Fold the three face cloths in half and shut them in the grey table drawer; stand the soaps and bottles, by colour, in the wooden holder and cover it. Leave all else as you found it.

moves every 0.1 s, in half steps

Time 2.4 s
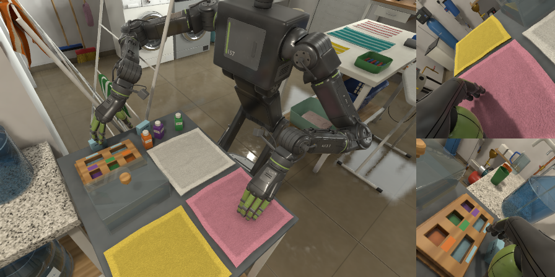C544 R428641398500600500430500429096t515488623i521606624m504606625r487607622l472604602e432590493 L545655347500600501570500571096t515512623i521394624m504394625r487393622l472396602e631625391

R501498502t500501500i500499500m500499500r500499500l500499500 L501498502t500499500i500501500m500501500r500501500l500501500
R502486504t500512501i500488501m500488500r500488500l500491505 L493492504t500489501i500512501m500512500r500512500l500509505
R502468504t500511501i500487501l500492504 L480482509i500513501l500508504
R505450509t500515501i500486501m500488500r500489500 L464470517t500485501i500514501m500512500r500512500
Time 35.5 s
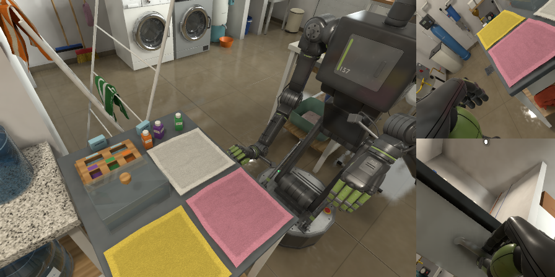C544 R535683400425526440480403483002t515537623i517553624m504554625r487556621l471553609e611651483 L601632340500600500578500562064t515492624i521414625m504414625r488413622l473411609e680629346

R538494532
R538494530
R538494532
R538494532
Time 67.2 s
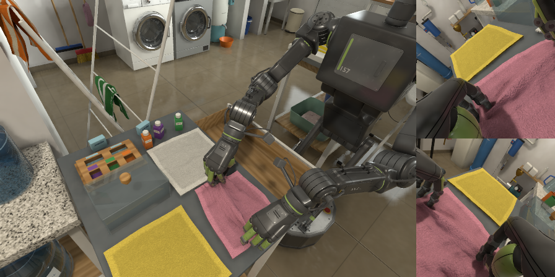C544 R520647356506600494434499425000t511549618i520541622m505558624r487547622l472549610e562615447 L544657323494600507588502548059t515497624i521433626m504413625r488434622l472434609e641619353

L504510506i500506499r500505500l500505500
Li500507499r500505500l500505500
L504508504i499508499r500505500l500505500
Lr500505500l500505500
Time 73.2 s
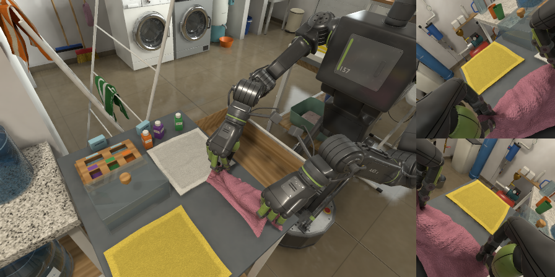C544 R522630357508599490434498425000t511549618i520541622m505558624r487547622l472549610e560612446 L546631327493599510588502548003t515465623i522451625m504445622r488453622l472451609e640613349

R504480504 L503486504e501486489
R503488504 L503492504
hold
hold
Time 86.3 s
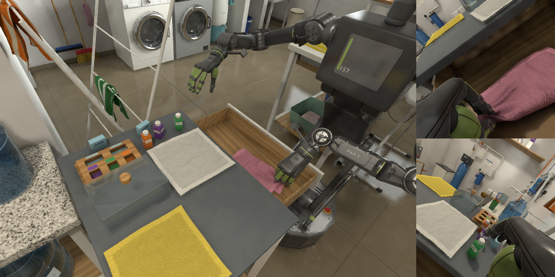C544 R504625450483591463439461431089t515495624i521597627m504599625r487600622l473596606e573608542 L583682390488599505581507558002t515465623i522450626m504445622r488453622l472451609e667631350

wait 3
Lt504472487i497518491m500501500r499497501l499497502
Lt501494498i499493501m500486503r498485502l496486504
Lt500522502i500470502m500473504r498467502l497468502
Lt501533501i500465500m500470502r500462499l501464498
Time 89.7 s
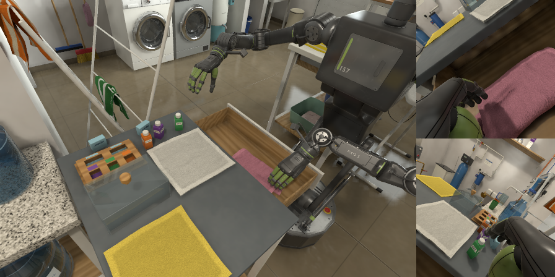C544 R504625450483591463439461431089t515495624i521597627m504599625r487600622l473596606e573608542 L583682390488599505581507558072t515496624i521409625m504410625r487409622l472408608e667631350

L505474503
L506462501501498498500e489488490
L504452500
L503446499
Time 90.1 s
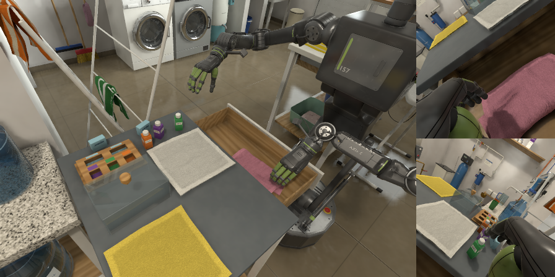C544 R504625450483591463439461431089t515495624i521597627m504599625r487600622l473596606e573608542 L584676390488599506581506558072t515496624i521409625m504410625r487409622l472408608e666629348

L504446497498500499500
L505444494
L504444493497500501500
L503446490496500500500e485480486
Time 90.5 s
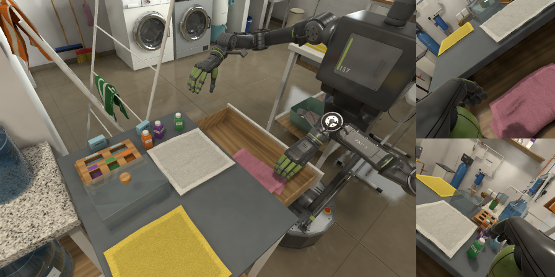C544 R504625450483591463439461431089t515495624i521597627m504599625r487600622l473596606e573608542 L584664389489599505581506559072t515496624i521409625m504410625r487409622l472408608e664627346

L502448487496500500500e483478485
L504450484497500501500e487480485
L505454485497500501500
L505456480495500502500
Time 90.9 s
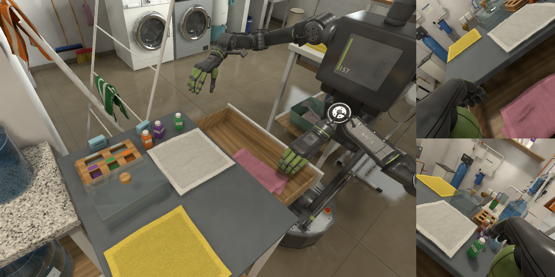C544 R504625450483591463439461431089t515495624i521597627m504599625r487600622l473596606e573608542 L584652386488599501581509558072t515496624i521409625m504410625r487409622l472408608e661622343

L508460475494500504500
L509460469494500504500
L510462462494500504500
L510466458496498504500
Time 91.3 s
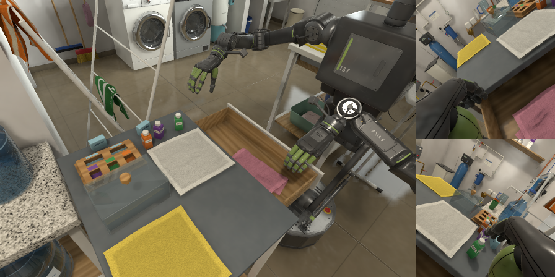C544 R504625450483591463439461431089t515495624i521597627m504599625r487600622l473596606e573608542 L585644379486599497581514558072t515496624i521409625m504410625r487409622l472408608e663618339

L512468457496498504500
L512476463496500503500
L509484473496500503500e515480483
L505490485e507486490
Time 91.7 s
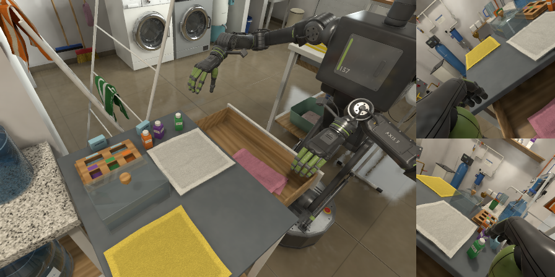C544 R504625450483591463439461431089t515495624i521597627m504599625r487600622l473596606e573608542 L587639371483598494580517558072t515496624i521409625m504410625r487409622l472408608e668614335

hold
hold
hold
hold
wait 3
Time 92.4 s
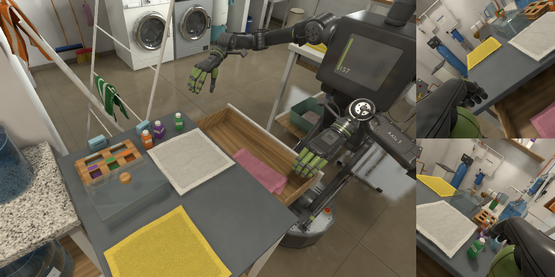C544 R504625450483591463439461431089t515495624i521597627m504599625r487600622l473596606e573608542 L587639371483598493580518558072t515496624i521409625m504410625r487409622l472408608e668613334

L495506511502502496500
L485514521503504495500
L473522531503508490500
L469530536504508488500
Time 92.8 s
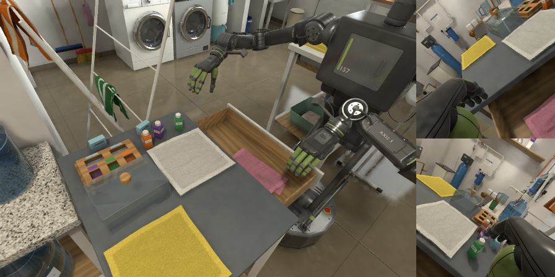C544 R504625450483591463439461431089t515495624i521597627m504599625r487600622l473596606e573608542 L585641374486599495581514556072t515496624i521409625m504410625r487409622l472408608e663615337

L471536535506508487500
L479542530506510487500
L482546522505508489500
L487550518504504491500e483510516
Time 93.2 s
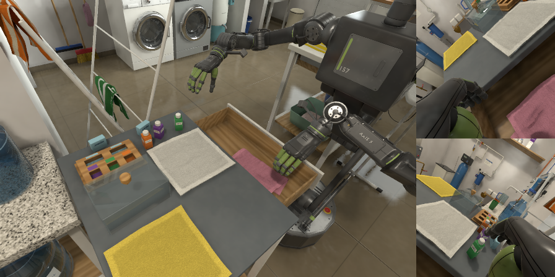C544 R504625450483591463439461431089t515495624i521597627m504599625r487600622l473596606e573608542 L578651382497600500586502550072t515496624i521409625m504410625r487409622l472408608e657618342

L488554514504504491500
L490558511504504491500
L495562506504504493500
L498562504502502492500
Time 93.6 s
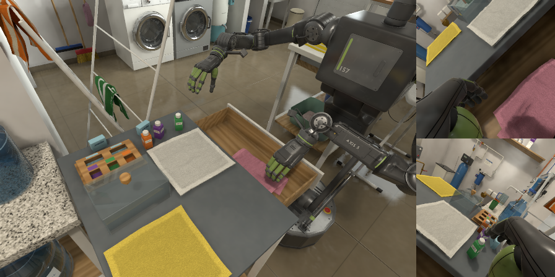C544 R504625450483591463439461431089t515495624i521597627m504599625r487600622l473596606e573608542 L576663384504600503587495548072t515496624i521409625m504410625r487409622l472408608e655621345

L500560500
L503560499501500498500
L503560499e508514511
L503556499
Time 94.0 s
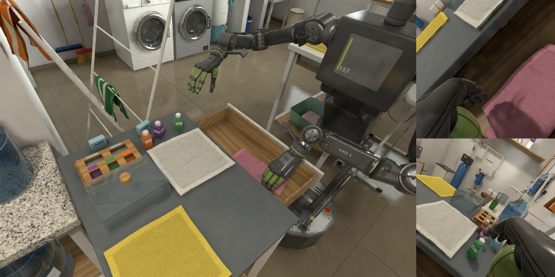C544 R504625450483591463439461431089t515495624i521597627m504599625r487600622l473596606e573608542 L576678385507600503588492548072t515496624i521409625m504410625r487409622l472408608e657625348

L503546499500500500500
L503534499
L503516499
L503502499502500501500
